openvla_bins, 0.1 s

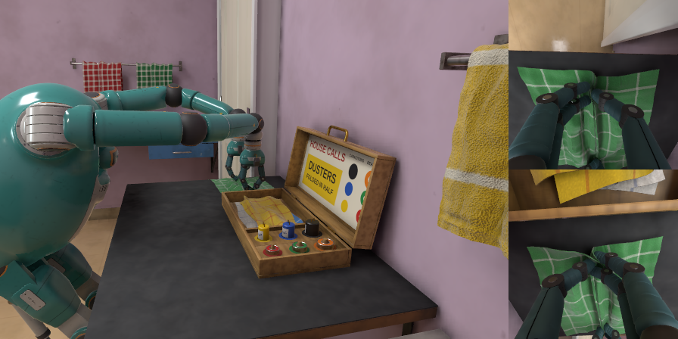R -8 69 1259, -2 97 26, -97 5 -24, 0, tips 0 -6 146, 12 7 148, -12 0 145. L -65 26 1428, -1 97 26, 97 -5 23, 0, tips 0 6 146, 12 -13 147, -12 -10 147. Base. Camera 413, 2 -97 -25

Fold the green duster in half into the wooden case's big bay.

129 126 127 128 128 128 0 128 128 128 128 128 128 128 128 128 128 126 127 128 128 128 1 128 128 128 128 128 128 128 128 128 128 128 128
